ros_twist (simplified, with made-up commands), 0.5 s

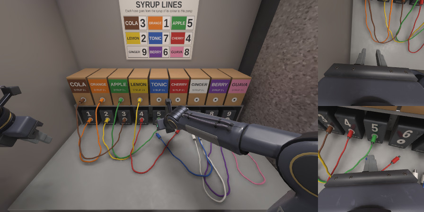R 557 -18 96, 65 24 -72, 34 -94 0, 0. L 342 387 217, 43 0 -90, 0 -100 0, 30. Base. Head 0 31. Camera 61 1 515, 86 0 -52, 0 -100 0

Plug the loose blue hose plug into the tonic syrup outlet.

right_twist: {linear: {x: -0.008, y: 0.024, z: -0.122}, angular: {x: -0.06, y: 0.12, z: 0.36}}
right_gripper: {position: 0.030}
left_twist: {linear: {x: 0.000, y: -0.001, z: 0.000}, angular: {x: 0.00, y: 0.00, z: 0.00}}
left_gripper: {position: 0.030}
cmd_vel: {linear: {x: 0.000, y: 0.000}, angular: {z: 0.000}}
head: {pan: 0.00, tilt: 0.00}
